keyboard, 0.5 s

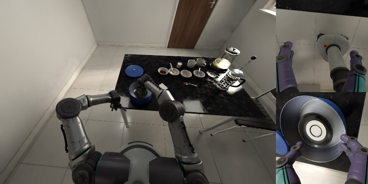R 42 549 422, 3 95 31, -10 32 -94, 55, tips 0 -34 96, 8 33 97, -8 33 97. L -141 630 305, 0 100 0, 100 0 -8, 83, tips 0 50 96, 8 -49 97, -8 -49 97. Camera 694, 0 80 60, 100 0 0

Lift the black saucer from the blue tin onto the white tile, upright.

R> a12 f24 w18 i2 q9 L> a10 r1 w1
